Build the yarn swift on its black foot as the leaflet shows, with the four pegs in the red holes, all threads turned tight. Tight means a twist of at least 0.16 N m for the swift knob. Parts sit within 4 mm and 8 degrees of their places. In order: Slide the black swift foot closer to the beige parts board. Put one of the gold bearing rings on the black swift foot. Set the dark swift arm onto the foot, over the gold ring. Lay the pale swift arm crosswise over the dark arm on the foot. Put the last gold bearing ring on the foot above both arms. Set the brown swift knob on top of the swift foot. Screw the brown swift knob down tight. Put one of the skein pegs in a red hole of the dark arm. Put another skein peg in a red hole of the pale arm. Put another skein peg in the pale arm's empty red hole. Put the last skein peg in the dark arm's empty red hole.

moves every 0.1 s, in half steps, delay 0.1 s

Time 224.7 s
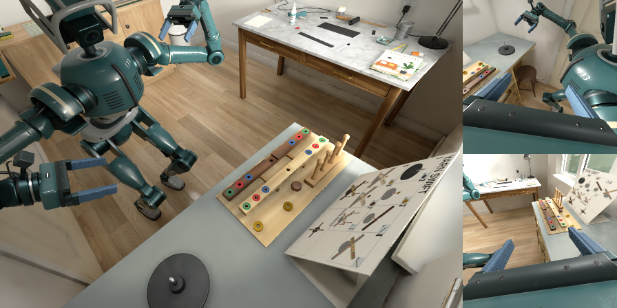C550 R421610331579538549558484420110e313617330 L442590461462545419413512548110e472636527

hold
B502502496
B508506486
B517513472
B526519459
B533524447
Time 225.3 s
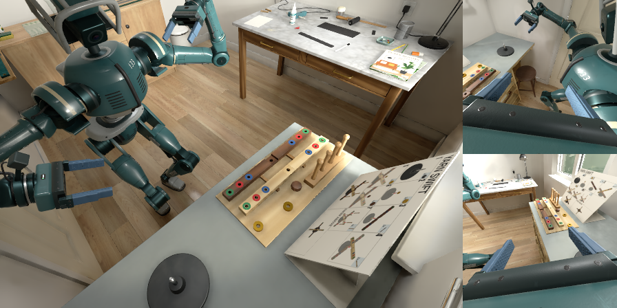C550 R420610328582538543551484416110e312617335 L450590457457545422417512554110e485636520

B538527438
B542530430
B546532426
B546532426
B545531427
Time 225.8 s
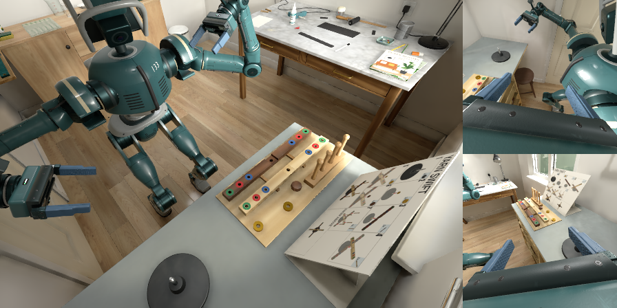C550 R413610319590538521528484405110e310617354 L475590436438545436433512573110e525636488

B542529431
B538527438
B531523449
B524518460
B516512472
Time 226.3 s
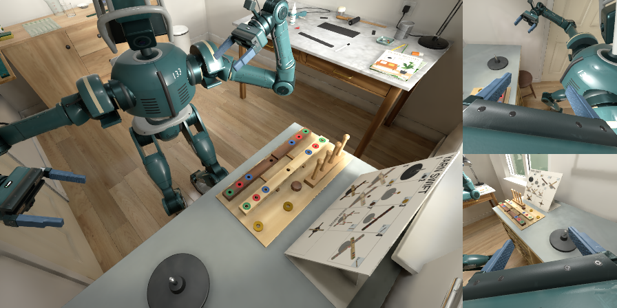C550 R406610313593538501508484402110e313617369 L491590414426545451450512586110e551636455

B508506486
hold
hold
hold
hold
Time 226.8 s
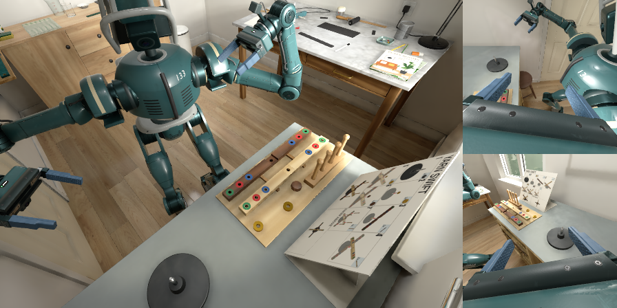C550 R404610313593538499505484401110e313617370 L492590411425545452452512587110e553636451

hold
E511499
E534498
E558496
E566496
E553496
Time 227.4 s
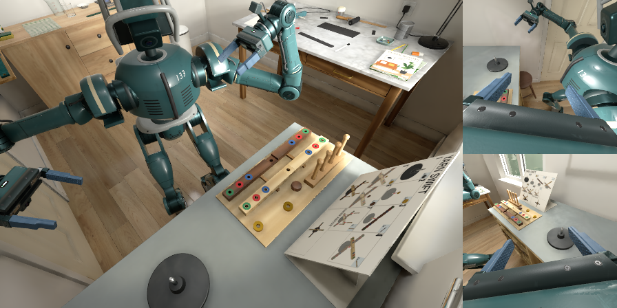C550 R405610313593538499505484401110e313617370 L492590411425545452452512587110e553636451

hold
hold
hold
hold
hold
hold
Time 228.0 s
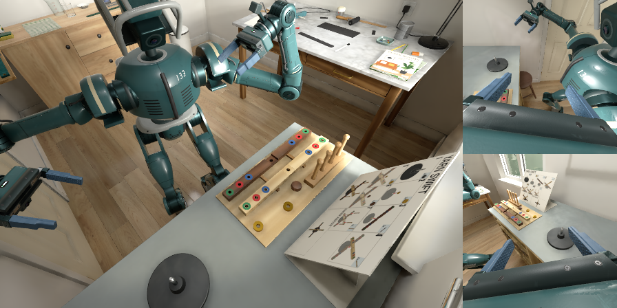C550 R405610313593538499505484401110e313617370 L492590411425545452452512587110e553636451

R509504494502504501460
R522508486505512503460
R538514475508520506460
R550520466510528507460
R557526462512530508460
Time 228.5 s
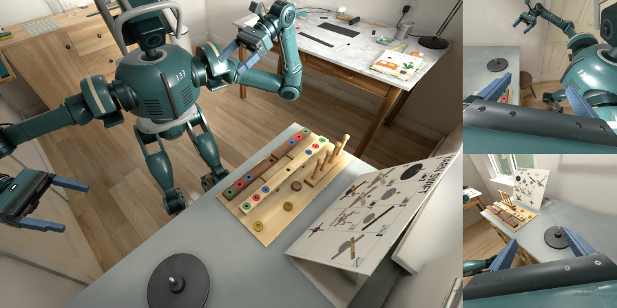C550 R412613308590541488492489401083e316620366 L492590411425545452452512587110e553636451

R559526460512532508461
R557526462510534510500
R556526463510534510500
R555526465513534509500
R552526465513534509500
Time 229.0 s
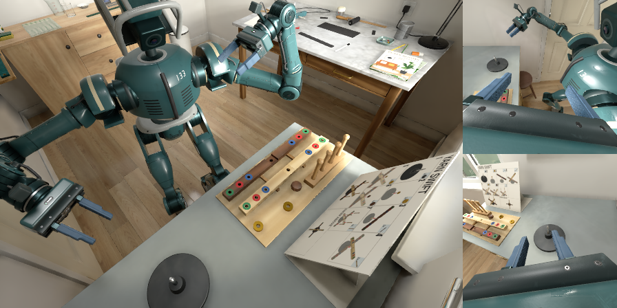C550 R427620298580551468464498407044e327624354 L492590411425545452452512587110e553636451

R550528466512534508500
R546528468512534508500
R542528473512534508500
R535526478513534509500
R531524480513534509500
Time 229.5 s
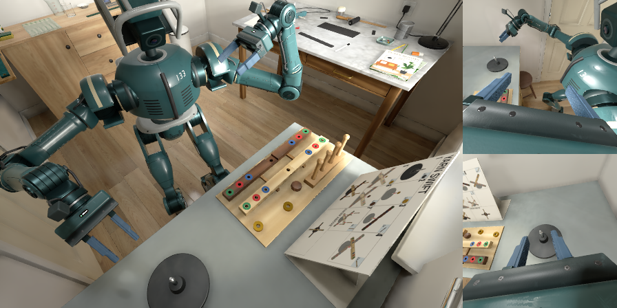C550 R439628290563561452437505422044e342625344 L492590411425545452452512587110e553636451

R530524481510534510500
R527524485510534510500
R523524487512534508500
R521526490512534508500
R520526492512534508500
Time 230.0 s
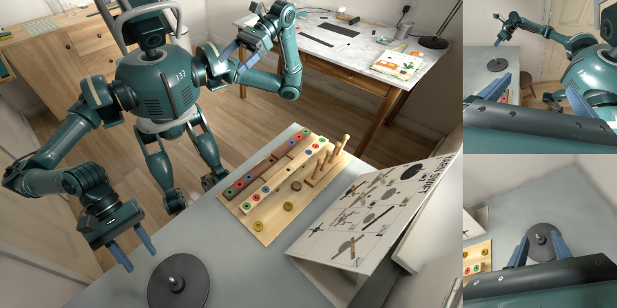C550 R446634286542571443416506446044e357625338 L492590411425545452452512587110e553636451

R519524493513534509500
R516524494513532509500
R513522495510532510500
R511524495510534510500
R509520497513534509500
